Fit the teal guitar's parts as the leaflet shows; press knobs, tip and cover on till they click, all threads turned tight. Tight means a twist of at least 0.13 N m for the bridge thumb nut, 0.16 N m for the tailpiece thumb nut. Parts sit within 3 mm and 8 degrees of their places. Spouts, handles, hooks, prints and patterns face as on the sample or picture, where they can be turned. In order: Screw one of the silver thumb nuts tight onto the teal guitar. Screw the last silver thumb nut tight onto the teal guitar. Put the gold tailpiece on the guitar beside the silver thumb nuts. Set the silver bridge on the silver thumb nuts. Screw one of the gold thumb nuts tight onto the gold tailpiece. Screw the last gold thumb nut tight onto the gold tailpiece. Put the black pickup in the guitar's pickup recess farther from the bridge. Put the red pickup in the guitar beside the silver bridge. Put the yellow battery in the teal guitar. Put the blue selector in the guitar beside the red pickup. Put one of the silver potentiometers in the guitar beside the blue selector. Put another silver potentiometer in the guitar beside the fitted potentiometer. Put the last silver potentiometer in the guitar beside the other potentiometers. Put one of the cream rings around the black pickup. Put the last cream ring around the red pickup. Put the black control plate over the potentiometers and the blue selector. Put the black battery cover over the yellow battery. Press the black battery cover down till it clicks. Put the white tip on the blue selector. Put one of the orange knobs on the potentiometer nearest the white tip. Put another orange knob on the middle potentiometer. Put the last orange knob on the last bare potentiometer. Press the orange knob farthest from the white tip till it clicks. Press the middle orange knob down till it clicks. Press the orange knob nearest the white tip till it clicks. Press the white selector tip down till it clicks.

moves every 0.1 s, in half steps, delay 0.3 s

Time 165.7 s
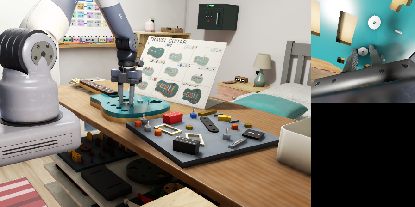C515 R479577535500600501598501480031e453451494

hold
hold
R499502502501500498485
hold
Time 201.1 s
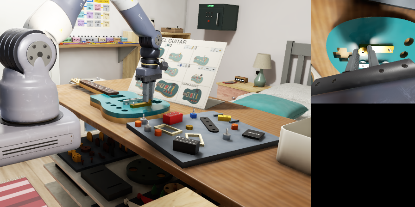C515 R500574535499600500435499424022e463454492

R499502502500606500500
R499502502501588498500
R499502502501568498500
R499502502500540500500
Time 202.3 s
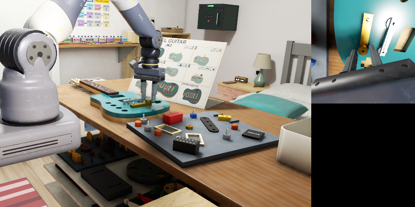C515 R500574535499600500411499546031e463454492

R497500501500446500500
R497500501500420500500
R497500501501402498500
R497502501501396498500
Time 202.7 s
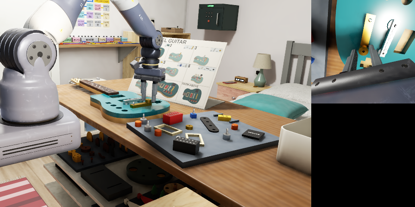C515 R500574535499600500407499537031e463454492

R497502501500394500500
R497502501498394499500
R497502501498394499500
R497502501500392500500
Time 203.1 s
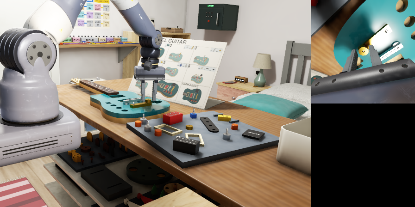C515 R500573535500600500405500469031e463454492

R499500502500394500500
R498500499500394500500
R497502501500394500500
R497502501500394500500
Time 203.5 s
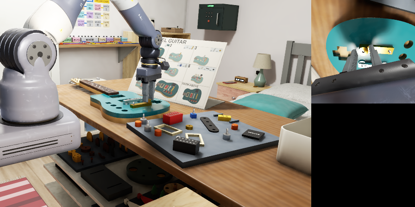C515 R500574535500600500457500410031e463454492

R497502501500392500500
R497502501498394499500
R499502502498394499500
R499502502500394500500
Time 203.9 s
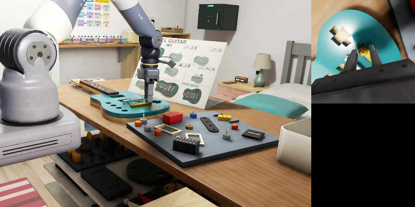C515 R500573535499600500536501407031e463454492

R498502499500394500500
R498500499500392500500
R497500501500392500500
R497502501500394500500
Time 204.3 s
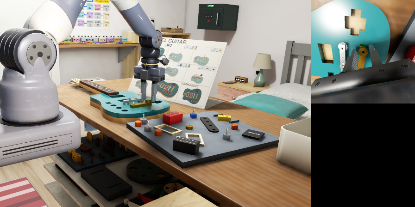C515 R500574535499600500592501461031e463454492

R497502501500396500500
R497502501500392500500
R497502501501392498500
R499502502501394498500
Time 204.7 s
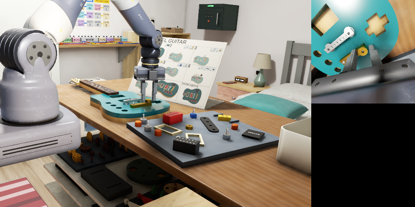C515 R500573535499600500592501540031e463454492

R499500502498394499500
R497502501498394499500
R497502501500398500500
R497502501500410500500
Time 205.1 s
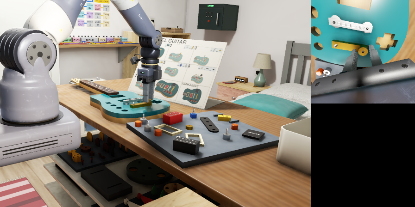C515 R500573535499600501534500594031e463454492

R498502499500432500500
R497502501500460500500
hold
hold
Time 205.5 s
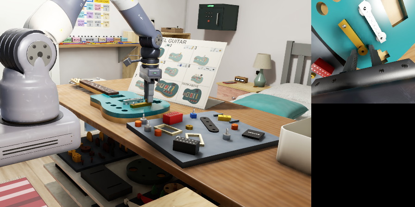C515 R500573535499600500461500592031e463454492

hold
R498500499500500500481
hold
hold
hold
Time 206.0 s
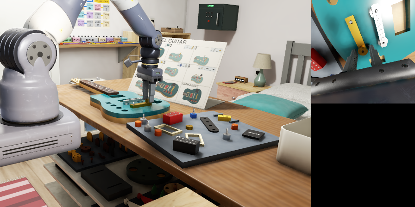C515 R500574535499600500445500584031e463454492

hold
hold
R497502501500516500500
R497502501500540500500
R497502501500566500500
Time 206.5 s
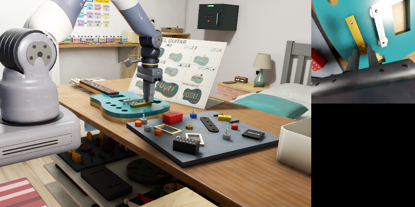C515 R500573535499600500445499584022e463454492

R497502501500590500500
R497502501500602500500
R497502501500606500500
R497502501500606500500
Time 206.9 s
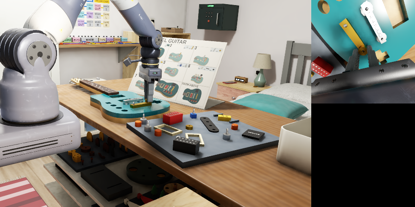C515 R500573535499600500472500596022e463454492

R497502501500606500500
R499502502500608500500
R499502502500606500500
R499502502500608500500
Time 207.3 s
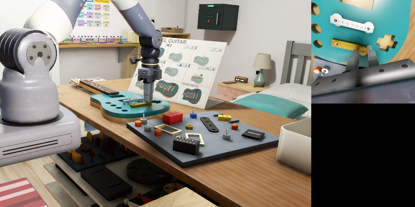C515 R500573535499600500548500588022e463454492

R499502502500608500500
R499502502500606500500
R499502502500608500500
R499502502500606500500
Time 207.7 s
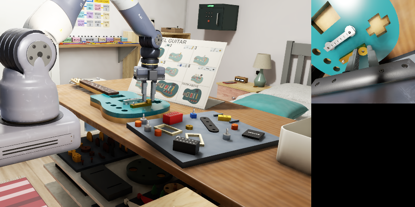C515 R500573535500600500597500525022e463454492

R499502502500606500500
R499502502500604500500
R499502502500606500500
R499502502500608500500
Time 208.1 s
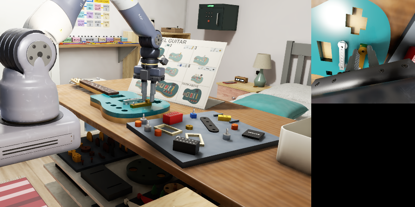C515 R500573535500600500585500447022e463454492

R499502502500608500500
R499502502500608500500
R499502502500606500500
R500502500501604498500
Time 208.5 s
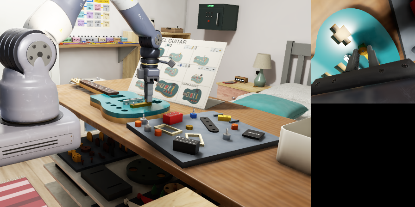C515 R500573535499600500521500402022e463454492

R500502500501606498500
R500502500501606498500
R500502500501606498500
R500502500501606498500
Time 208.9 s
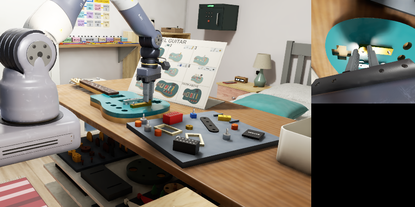C515 R500574535499600500443499418022e463454492

R500502500501606498500
R500502500501598498500
R500502500501580498500
R498502499501552498500
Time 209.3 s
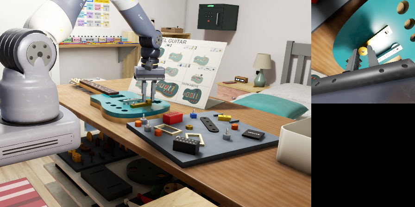C515 R500574535499600500401499484022e463454492

R498502499500524500500
hold
hold
R498502499498500499510
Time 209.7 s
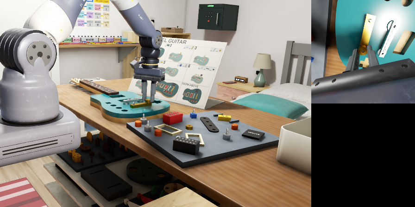C515 R500574535499600501409499542022e463454492

R498502499498500499509
hold
hold
R496502503500494500500
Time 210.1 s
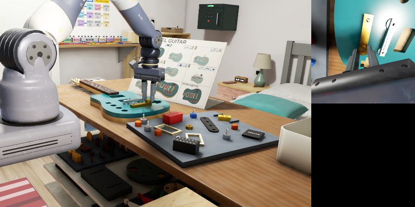C515 R500574535499600500411499545022e463454492

R496502503500472500500
R497502501500446500500
R498500499500420500500
R500500500500404500500
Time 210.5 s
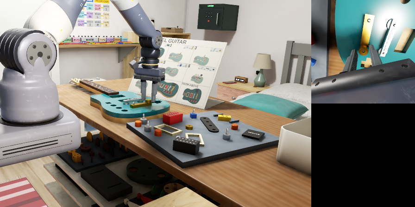C515 R500574535499600500410499544031e463454492

R499502502500396500500
R497502501500394500500
R497502501500394500500
R497502501500394500500
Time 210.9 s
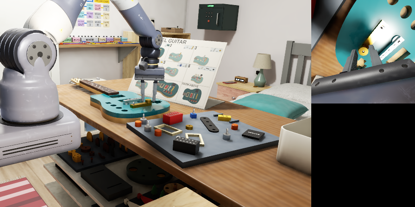C515 R500573535499600500401499488031e463454492

R497502501500392500500
R497502501500394500500
R497500501501394498500
R497500501501394498500
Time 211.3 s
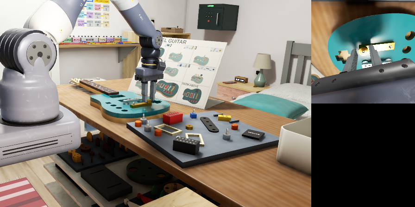C515 R500574535499600500440500420031e463454492

R497502501500392500500
R499502502498394499500
R500502500498396499500
R497502501500394500500
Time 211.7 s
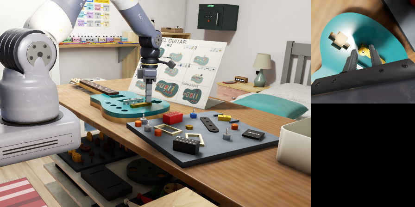C515 R500573535500600501517501401031e463454492

R497502501500392500500
R497500501500394500500
R497500501500392500500
R498502499500394500500
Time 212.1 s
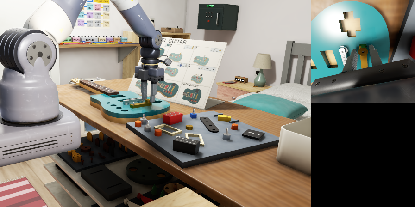C515 R500574535500600500583501444031e463454492

R497502501498396499500
R497502501498396499500
R499502502500392500500
R500502500500394500500
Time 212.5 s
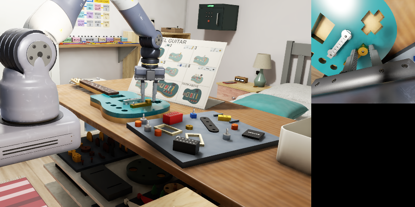C515 R500574535499600500598501522031e463454492

R497502501501394498500
R497502501501394498500
R497500501500392500500
R497500501500396500500
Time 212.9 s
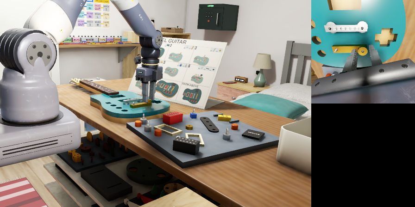C515 R500574535499600500552501586031e463454492

R497502501500410500500
R497502501500432500500
R499502502500462500500
hold
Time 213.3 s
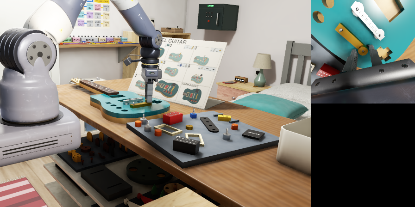C515 R500573535499600500474499597031e463454492

hold
hold
R497502501500500500481
hold
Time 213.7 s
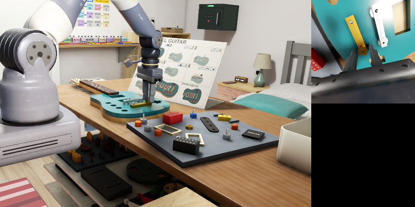C515 R500574535499600500445499583031e463454492

hold
hold
R497502501498516499500
R498502499498540499500
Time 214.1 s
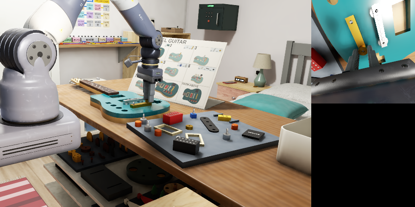C515 R500574535499600500445499583023e463454492

R498502499500568500500
R498502499500590500500
R497502501500602500500
R497502501500608500500
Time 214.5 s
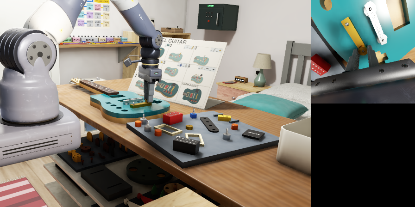C515 R500574535499600500463500593022e463454492

R497502501500606500500
R497502501500608500500
R497502501500606500500
R497502501500606500500
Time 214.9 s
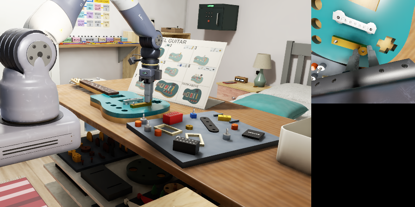C515 R500574535499600500539500592022e463454492

R497502501500608500500
R499502502500606500500
R499502502500606500500
R499502502500608500500
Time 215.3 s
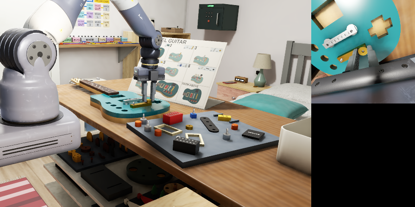C515 R500574535500600500594500535022e463454492

R499502502500608500500
R499502502500608500500
R499502502500608500500
R499502502500606500500
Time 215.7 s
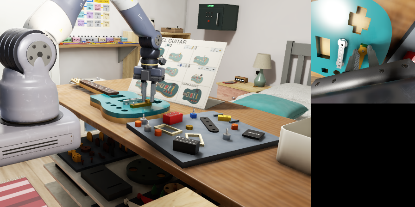C515 R500574535500600500590500457022e463454492

R499502502500608500500
R499502502500608500500
R500502500500608500500
R500502500501608498500
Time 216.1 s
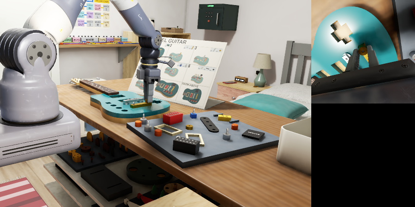C515 R500574535500600500530500405022e463454492

R500502500501606498500
R500502500501606498500
R500502500501606498500
R500502500501608498500
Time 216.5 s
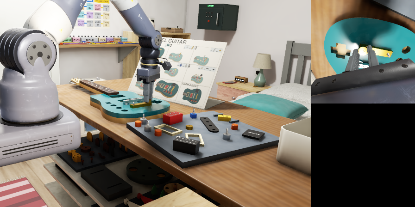C515 R500574535500600500451499413022e463454492

R500502500501606498500
R500502500501608498500
R498502499501596498500
R498502499501578498500
